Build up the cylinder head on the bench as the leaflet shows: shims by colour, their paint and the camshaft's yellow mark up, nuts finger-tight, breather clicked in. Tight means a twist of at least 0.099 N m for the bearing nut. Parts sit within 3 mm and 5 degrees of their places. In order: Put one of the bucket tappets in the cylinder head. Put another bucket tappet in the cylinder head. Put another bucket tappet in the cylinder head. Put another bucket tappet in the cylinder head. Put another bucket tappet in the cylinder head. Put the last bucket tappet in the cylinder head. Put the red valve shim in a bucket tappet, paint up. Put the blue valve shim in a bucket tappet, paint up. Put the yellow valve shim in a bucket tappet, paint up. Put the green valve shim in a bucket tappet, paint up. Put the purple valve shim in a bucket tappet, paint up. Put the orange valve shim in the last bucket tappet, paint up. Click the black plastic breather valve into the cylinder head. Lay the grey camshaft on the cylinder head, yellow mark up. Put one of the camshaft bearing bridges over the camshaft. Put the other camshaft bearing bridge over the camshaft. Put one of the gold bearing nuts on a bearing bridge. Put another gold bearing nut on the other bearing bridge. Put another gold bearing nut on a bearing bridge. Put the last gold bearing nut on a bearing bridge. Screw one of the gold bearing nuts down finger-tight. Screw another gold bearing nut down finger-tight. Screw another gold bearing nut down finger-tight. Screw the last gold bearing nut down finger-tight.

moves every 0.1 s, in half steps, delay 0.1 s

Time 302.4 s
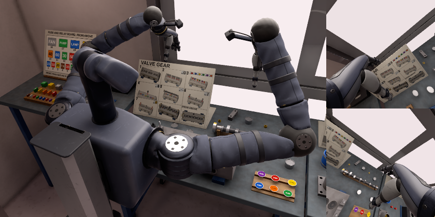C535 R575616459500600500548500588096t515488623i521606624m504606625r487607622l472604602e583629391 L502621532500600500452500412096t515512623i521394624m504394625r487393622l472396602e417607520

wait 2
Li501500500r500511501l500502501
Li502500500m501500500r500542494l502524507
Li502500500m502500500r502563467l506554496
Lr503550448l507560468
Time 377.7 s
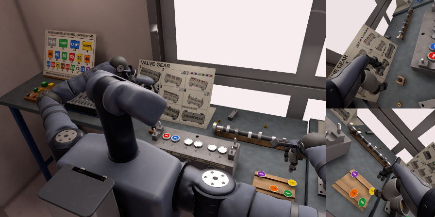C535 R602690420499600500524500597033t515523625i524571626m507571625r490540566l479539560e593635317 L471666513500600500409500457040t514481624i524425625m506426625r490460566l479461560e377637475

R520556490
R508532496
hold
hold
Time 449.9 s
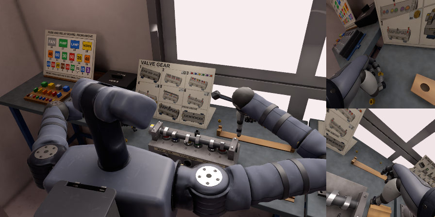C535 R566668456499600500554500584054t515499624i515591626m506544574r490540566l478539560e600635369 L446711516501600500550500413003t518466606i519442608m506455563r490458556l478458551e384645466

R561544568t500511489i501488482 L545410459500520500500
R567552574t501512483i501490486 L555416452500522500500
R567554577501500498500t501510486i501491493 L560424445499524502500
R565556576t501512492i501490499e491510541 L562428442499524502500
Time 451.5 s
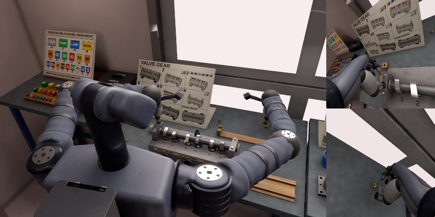C535 R610706507500600499554500584010t517528605i518563607m506544573r490540565l479539559e584650407 L482675482500600500509500400003t518466606i519442608m506455563r490458556l478458551e404626470

R500500500500498500500
R499504502498490493500 L499506502
R497506500495480486500 L500514500
R497508500493474482500 L500516500
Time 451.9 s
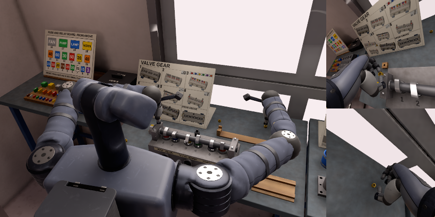C535 R610707507504600498550499587012t517528606i517566608m506544574r490540566l479539560e584650407 L482676482500600500509499400003t518466606i519442608m506455563r490458556l478458551e404626470

R500508500492472481500e500494503 L500514500
R499508502492472481500 L500512500e500498500
R499508502492474484500 L500510500t500497499r500499499
R497516500496484489500 Lt500499499i500502499r500499500
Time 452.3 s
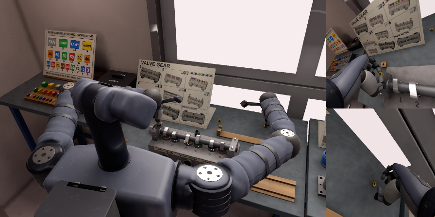C535 R611709507518598495530499595012t517528606i517566608m506544574r490540566l479539560e583649408 L482679482500600500509500400003t518466606i519442607m506455563r490458556l478458551e404627470

R498522499 L500502500t500501500i500499500r500501500
R500528500 Lt500502500i500498500r500501500
R500530500 Lt500504500i500497500
R499526502 Lt500505501i500496500
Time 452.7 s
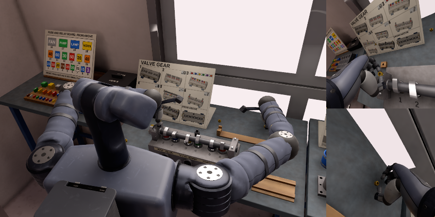C535 R611714507522597495526500597012t517528606i517566608m506544574r490540566l479539560e583651408 L482679482500600500509500400005t518468606i519440607m506455563r490458556l478458551e404627470

R500518500500500500500t500503500i500496500 Lt500504500i499495500m500501505r500501504l500501503
R501510498t501505500i501495500 L498498499t500501500m500501506
Ri501495500 Lm500500506r500501507l501503504
R500502500t500503500i501495500 Lm500500506l501501504
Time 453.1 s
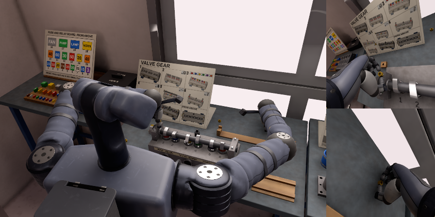C535 R611717507522597495526500597007t518531606i518562608m506544574r490540566l479539560e582653409 L482679482500600500509499400011t518472606i518435607m506456568r490459560l478460554e404627470

Ri501495500 Lm500500505r500500504l500501504
Rt500501500i500495500 Lr500500502
R498502499t500499499i500499499 Lm500500502r500500502l500500502
Rt501502498i500498498m500500498r500500498l500500498
